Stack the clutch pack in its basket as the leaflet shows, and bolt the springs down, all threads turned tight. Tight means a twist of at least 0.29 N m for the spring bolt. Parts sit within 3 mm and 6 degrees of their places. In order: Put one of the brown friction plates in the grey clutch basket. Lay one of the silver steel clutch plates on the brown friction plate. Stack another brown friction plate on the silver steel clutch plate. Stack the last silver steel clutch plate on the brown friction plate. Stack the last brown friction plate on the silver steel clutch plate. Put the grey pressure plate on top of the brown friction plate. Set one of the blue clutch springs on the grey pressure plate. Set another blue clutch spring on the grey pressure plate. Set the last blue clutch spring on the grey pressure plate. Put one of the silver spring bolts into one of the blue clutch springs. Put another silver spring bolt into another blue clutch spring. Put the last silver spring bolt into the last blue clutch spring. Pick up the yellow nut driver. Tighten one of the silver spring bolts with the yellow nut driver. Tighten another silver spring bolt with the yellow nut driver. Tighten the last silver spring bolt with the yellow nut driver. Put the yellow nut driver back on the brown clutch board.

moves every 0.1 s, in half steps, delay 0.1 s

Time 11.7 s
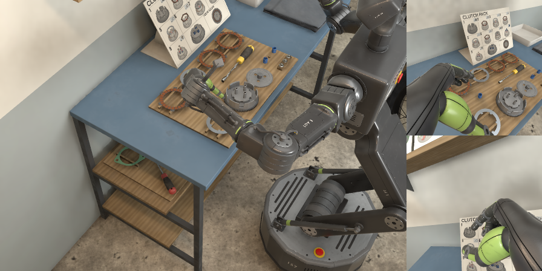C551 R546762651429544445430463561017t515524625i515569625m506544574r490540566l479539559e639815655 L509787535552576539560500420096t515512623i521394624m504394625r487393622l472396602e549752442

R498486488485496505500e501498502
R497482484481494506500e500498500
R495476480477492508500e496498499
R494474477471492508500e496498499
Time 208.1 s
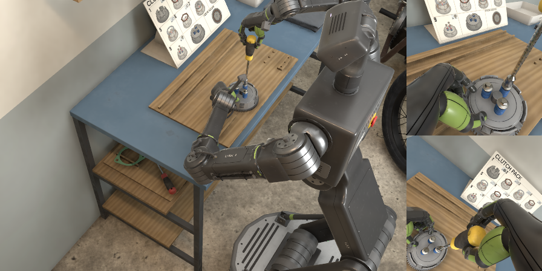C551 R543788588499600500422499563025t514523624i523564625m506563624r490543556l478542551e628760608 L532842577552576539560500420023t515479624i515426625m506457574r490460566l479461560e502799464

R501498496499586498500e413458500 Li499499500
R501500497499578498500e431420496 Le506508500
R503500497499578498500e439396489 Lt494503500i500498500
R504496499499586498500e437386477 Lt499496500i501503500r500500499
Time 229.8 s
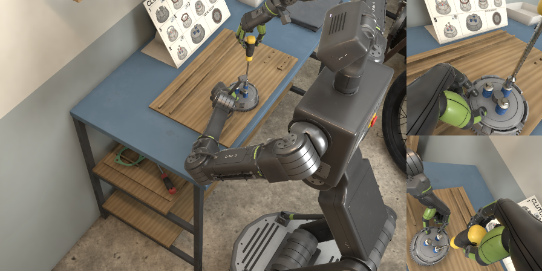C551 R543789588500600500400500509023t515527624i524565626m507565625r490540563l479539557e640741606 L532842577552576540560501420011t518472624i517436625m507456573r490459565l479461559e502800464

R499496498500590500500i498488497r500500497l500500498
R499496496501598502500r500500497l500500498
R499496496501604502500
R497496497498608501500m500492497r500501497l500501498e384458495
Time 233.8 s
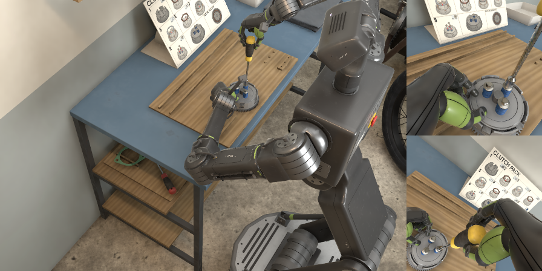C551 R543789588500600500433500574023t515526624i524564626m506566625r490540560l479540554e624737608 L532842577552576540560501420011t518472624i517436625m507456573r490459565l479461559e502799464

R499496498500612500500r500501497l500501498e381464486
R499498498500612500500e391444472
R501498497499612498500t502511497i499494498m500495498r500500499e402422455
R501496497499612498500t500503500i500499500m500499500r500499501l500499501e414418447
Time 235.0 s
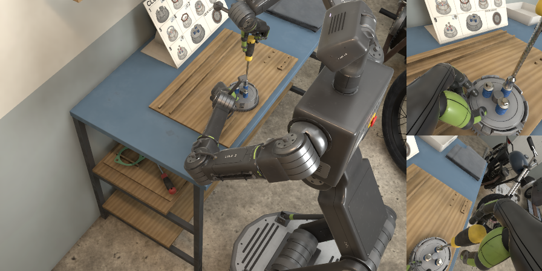C551 R543789588500600500560500580049t515515625i524579626m506578625r490539563l479539557e593718596 L532842577552576540560501420011t518472624i517436625m507456573r490459565l479461559e502800464

R500498500500446500500e528494507
R502498499502408499500r500500502l500500501
R503498497502392499500m501500500
R501498497500390500500e594516527
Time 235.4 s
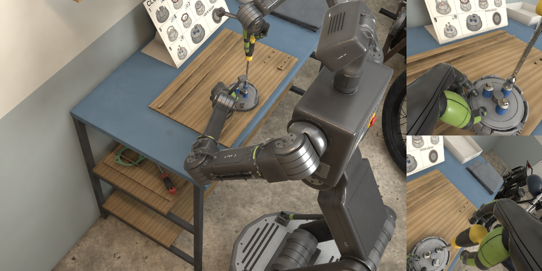C551 R543789588500600501517500598049t515515625i523579626m506579625r490539565l479539559e603718600 L532842577552576540560501420011t518472624i517436625m507456573r490459565l479461559e502800464

R501498497500388500500r500501501
R501498497502390499500
R502498499502394499500e613550516
R502498499500400500500
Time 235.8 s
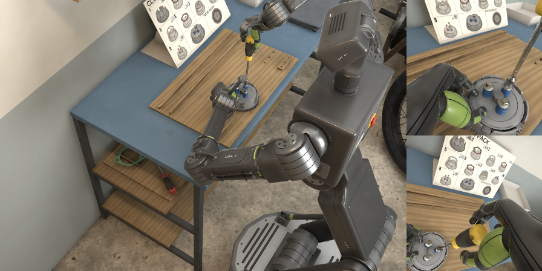C551 R543789588500600501439500579049t515515625i523579626m507579625r490540566l479539559e627726605 L532842577552576540560501420011t518472624i517436625m507456573r490459565l479461559e502800464

R499496498500408500500
R499498498500414500500
R499498498500418500500
R498498501500420500500
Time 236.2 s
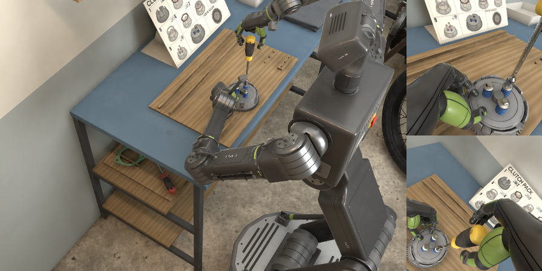C551 R543789588501600501405500531049t515515625i523579626m507579625r490540566l479539559e638734605 L532842577551576540560501420011t518472624i517436625m507456573r490459565l479461559e502800464

R498498501500422500500e506526504
R500498500500420500500e488532508
R502500499500416500500e474532511
R499498498500410500500e454532514
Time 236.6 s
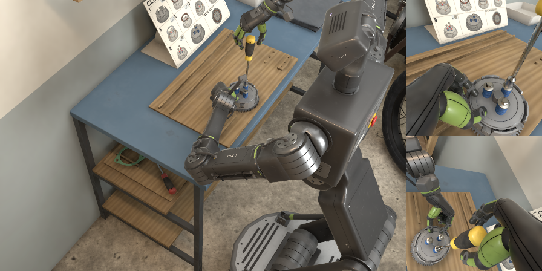C551 R543789588500600501407500465049t515515625i523579626m507579625r490540566l479539559e638741606 L532842577552576540560501420011t518472624i517436625m507456573r490459565l479461559e502799464

R499498498500400500500
R499500496500408500500t500506500i500494500m500494500
R499498496500482500500t500512500i500488500m500488500
R501498497500562500500t500512500i500488500m500488500
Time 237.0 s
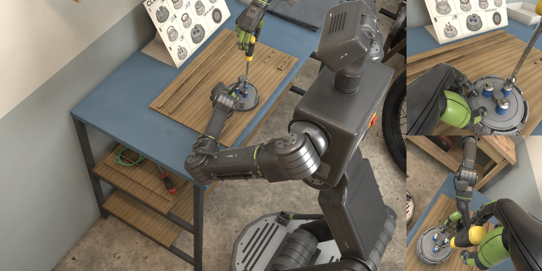C551 R543789588499600500445500416042t515518625i523576626m507575625r490540566l479539559e629744608 L532842577552576540560501420011t518472624i517436625m507456573r490459565l479461559e502800464

R506496498500594500500t500512500i500489500m500489500e568498489
R503496497501592502500t501504499i500497499m499498499
R499498496501588502500t502510497i499496498m499497498r500500498l500500498
R497498497499586503500t503517495i499494498m499494497r500500497l501500497
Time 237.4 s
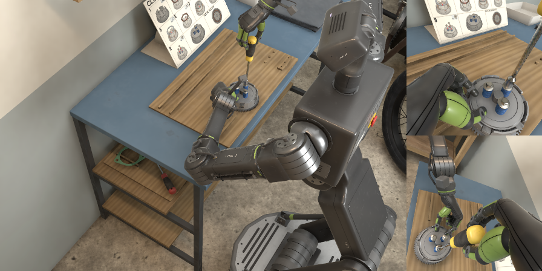C551 R543789588500600501406500467026t514525625i524567626m506567625r490540566l478539559e640744606 L532842577551576540560501420011t518472624i517436625m507456573r490459565l479461559e502800464

R497496497499586503500t502516495i499492498
R499496498500588500500t502516495i499490497m500492497r500500497l501501497e482482502
R501496497500588500500m500491497r500500497
R499496496501594502500l500500498e438486511
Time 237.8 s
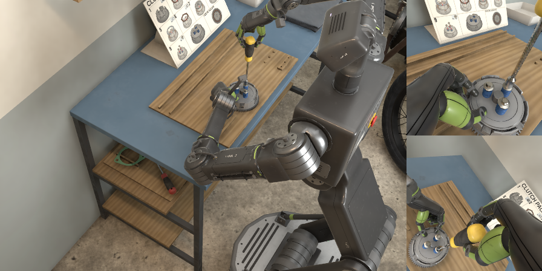C551 R543789588500600500405500530024t515528624i524567625m506566625r491540562l479540555e637741607 L532842577552576540560501420011t518472624i517436625m507456573r490459565l479461559e502800464

R499496496499600503500i499491498m500492498r499500497l500500498
R497496497498604501500e396468504
R499496498500610500500r500501497l500501498e382456494
R499496498499612498500e380450482
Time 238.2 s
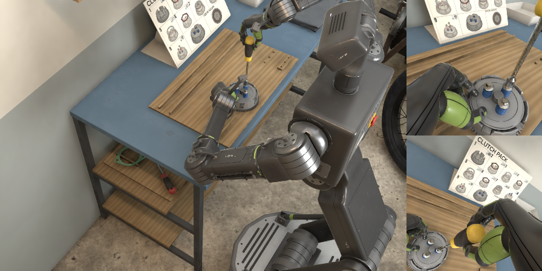C551 R543789588499600500450500587024t515527624i524566625m506566625r490540559l479540553e617736608 L532842577552576540560501420011t518472624i517436625m507456573r490459565l479461559e502800464

R501498497499612498500e390432468
R501498497499612498500t501510498i499494499m500496499e401416452
R501498497499612498500t500502500i500499500m500499500r500500501e415416443
R501496497499578498500t500498500i500502500m500502500l500500501
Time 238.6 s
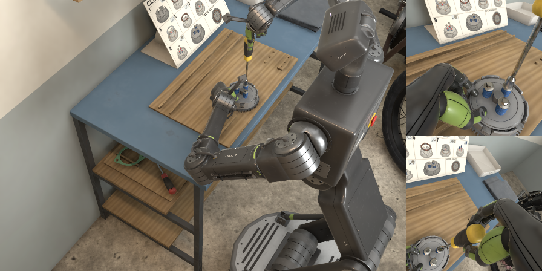C551 R543789588499600501530500595024t515527624i524566626m506566625r491541557l479541552e597720599 L532842577552576540560501420011t518472624i517436625m507456573r490459565l479461559e502800464

R501496497499494498500t500497500i500504500m500504500e501480491
R502498499499422498500t500493500i500509500m500509500r500499501l500499501e549492513
R506498498501392497500t500490500i500511500m500511500r500498503l501498503
R504498499501388497500t500492500i500508500m500508500r500498503
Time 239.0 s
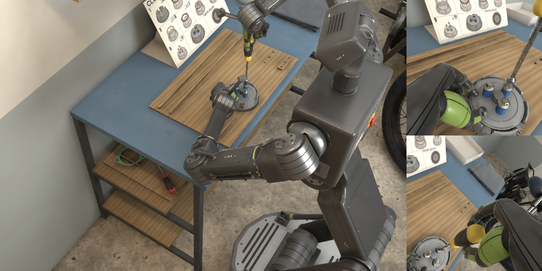C551 R543789588500600500515500599037t514521624i524573626m506573625r491540559l478540553e604718600 L532842577552576540560501420011t518472624i517436625m507456573r490459565l479461559e502800464

R502498499500390500500r499501504l500500505
R499498498500392500500r499501504
R499498498502394499500
R499498498502400499500r500500502l500500502
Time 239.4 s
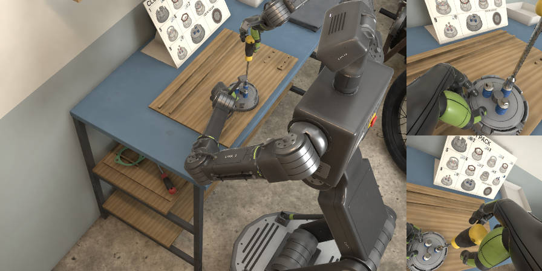C551 R543789588500600500438500579049t514515624i524579626m506578625r490540564l478539558e627728605 L532842577551576540560501420011t518472624i517436625m507456573r490459565l479461559e502800464

R502498499500406500500e584546499
R500498500498412501500r500500501
R499496498498416501500
R500498500500420500500
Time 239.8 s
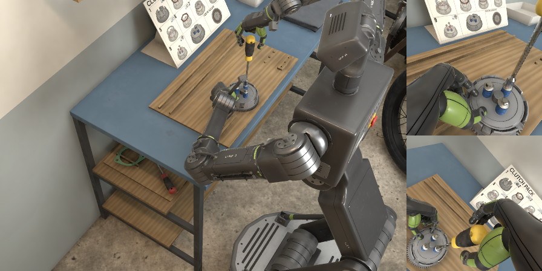C551 R543789588500600501402500520049t514515624i524579626m506579625r490540566l478539560e640736605 L532842577551576540560501420011t518472624i517436625m507456573r490459565l479461559e502800464

R500498500500422500500
R497498499500420500500e488524508
R499498498500416500500e470530512
R500500500500412500500
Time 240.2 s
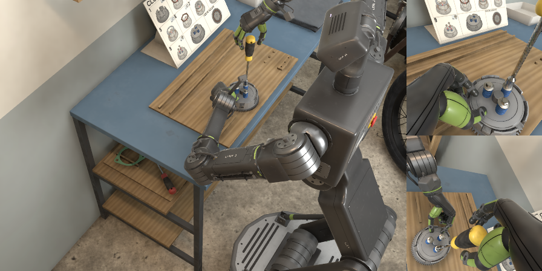C551 R543789588500600501407501462049t514515624i524579626m506579625r490540566l478539560e638741606 L532842577552576540560501420011t518472624i517436625m507456573r490459565l479461559e502800464

R499500498500402500500
R499498496500414500500t501507500i499492500m500493500
R499498496500488500500t501512500i499487500m500488500
R501498497500566500500t500512500i500487500m500488500
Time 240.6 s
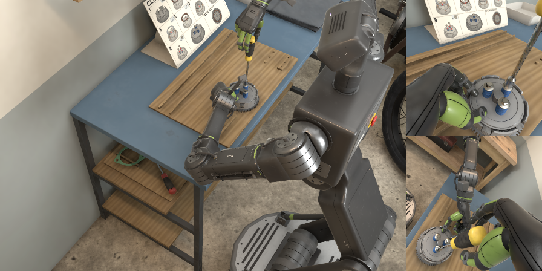C551 R543789588500600500445500417041t515518624i524574626m506575625r490540566l478539560e629742608 L532842577552576540560501420011t518472624i517436625m507456573r490459565l479461559e502799464

R506496498501594502500t500511500i500493500
R503496497501592502500t500498500i500499500m500494500
R499498496501584502500t502505498i499495498m500497498l501500499
R497498497499584503500t502512496i499492497m500495497r500500497l501500497
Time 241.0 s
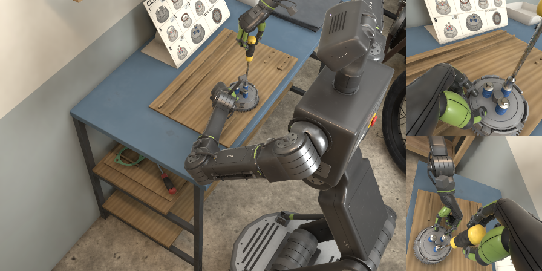C551 R543789588500600501406500467029t514523625i524567626m506566626r490540566l478539560e640743606 L532842577551576540560501420011t518472624i517436625m507456573r490459565l479461559e502799464

R499498496499584503500t503520495i499491498m500494497e505488496
R499496498498584501500i499491498r500500497l501500497
R499496498500586500500m499493498r500500497l501500498
R499496498500592500500t502516496i498490497l501500498
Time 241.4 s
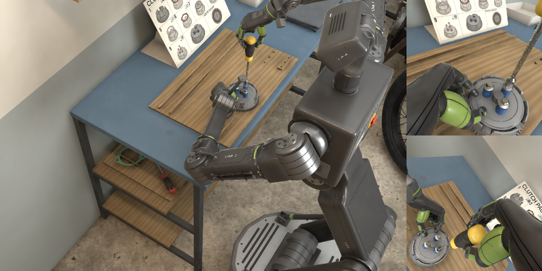C551 R543789588500600500404500528026t514525624i525566626m507566625r490540563l479539556e638740606 L532842577552576540560501420011t518472624i517436625m507456573r490459565l479461559e502800464

R499496496501600502500r500500497l500500498
R499496496501606502500
R499498498500610500500r500501497l500500498
R499498498497610499500e381468486
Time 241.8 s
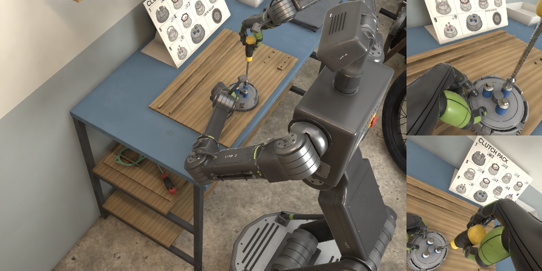C551 R543789588499600500449499586025t514525624i524566626m506566625r490540559l479539554e617734607 L532842577552576540560501420011t518472624i517436625m507456573r490459565l479461559e502800464

R499498496497610499500e388446471
R501498496499612498500t502511497i499493498m500495498l500501499e400422454
R501498497501614497500t500503500i500499500m500499500r500500501l500500501e412422446
R502496499499600498500t500499500i500502500m500502500l500500501e436446454
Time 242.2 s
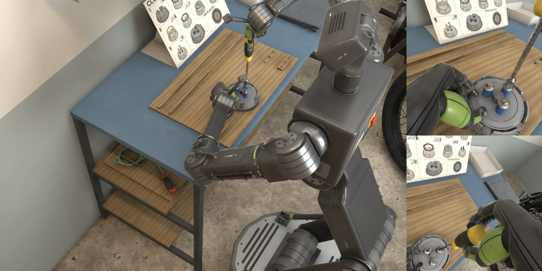C551 R543789588499600500518500598026t514525624i524566626m506566625r490540558l479540553e601724602 L532842577552576540560501420011t518472624i517436625m507456573r490459565l479461559e502800464

R501496497499556498500t500497500i500504500m500504500
R501498497500518500500t501494500i500508500m500508500
Rt501490500i499512500m500511500r500500503l501499502
Rt501493500i499508500r500500504l501498503
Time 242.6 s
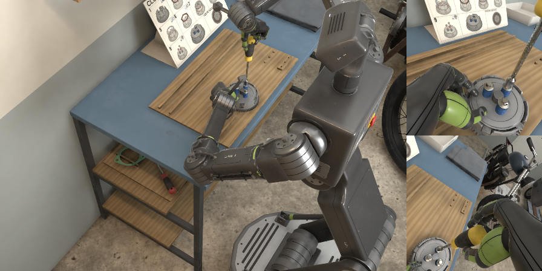C551 R543789588500600501560499580034t514521624i524571626m506570625r490540559l478540554e592717596 L532842577552576540560501420011t518472624i517436625m507456573r490459565l479461559e502800464

Rt501497500m501504500r500500504
Rr500500504l500500502
R500498500500486500500r500500502
R502498499499446498500r500500502l500500501
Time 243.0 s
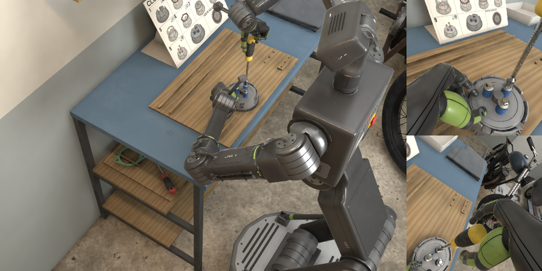C551 R543789588499600501560500580048t515515624i523579626m506578625r490540564l479538557e593717596 L532842577552576540560501420011t518472624i517436625m507456573r490459565l479461559e502800464

R501498497499408498500l500500501e557496518
R501498497500392500500l500500501
R501496497502390499500
R502498499502390499500r500500501l500501501e606526527
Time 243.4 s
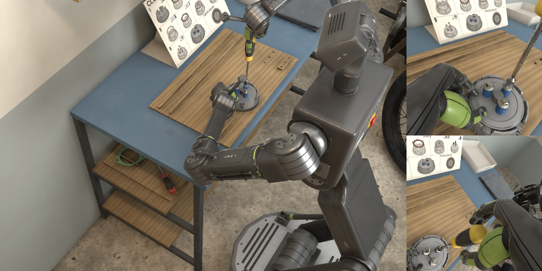C551 R543789588500600500496500600048t515515624i523579626m507578625r490540565l479538558e608719601 L532842577552576540560501420011t518472624i517436625m507456573r490459565l479461559e502800464

R502498499500392500500
R501498497500396500500
R501498497500400500500
R500498500500406500500e585548502
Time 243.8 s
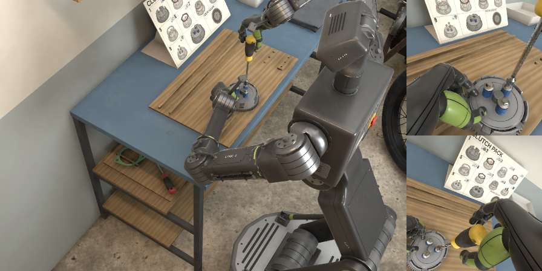C551 R543789588501600500426500567048t515515624i523579626m507578625r490540566l478539559e632729605 L532842577551576540560501420011t518472624i517436625m507456573r490459565l479461559e502800464

R500498500501414502500
R499498498500418500500
R499500498500420500500
R498498501500420500500e504532505
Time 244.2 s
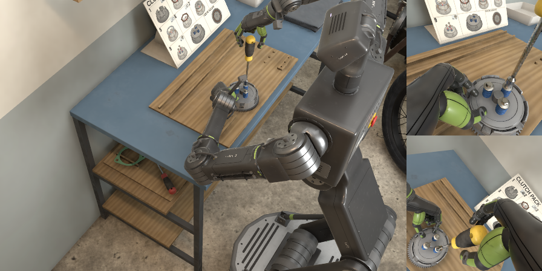C551 R543789588500600501401500516048t515515624i523579626m507578625r490540566l478539559e640735605 L532842577551576540560501420011t518472624i517436625m507456573r490459565l479461559e502800464

R500498500500420500500e492536509
R500500500500416500500e474532511
R499498498500414500500e456528513
R501498497499406498500
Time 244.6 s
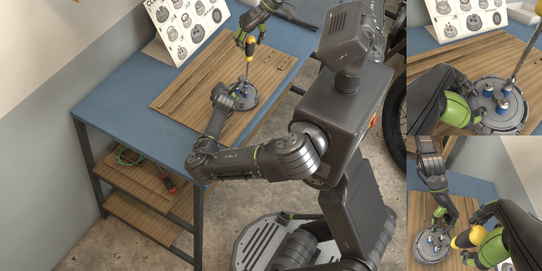C551 R543789588500600501413500450048t515515624i523579626m507578625r490540566l478539559e636743607 L532842577552576540560501420011t518472624i517436625m507456573r490459565l479461559e502800464

R501498497500404500500t500505500i500495500m500495500
R499498496500472500500t500512500i500487500m500488500
R499500496502556499500t500512500i500487500m500488500
R504498499501592502500t500511500m500489500
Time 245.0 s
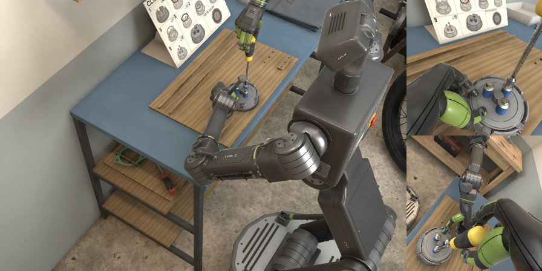C551 R543789588501600500436501423033t515522625i523570626m507570626r490540566l478539559e632744608 L532842577552576540560501420011t518473624i517437625m507456573r490459565l479461559e502800464

R503496497499594503500t500498500i500499500
R501496497501590502500t501505499i500495499m500498499r500500499
R497498497501588502500t502513497i499492498m499496498r500500497l501500498e523494494
R497498497499586503500t503521494i499490497m499494496
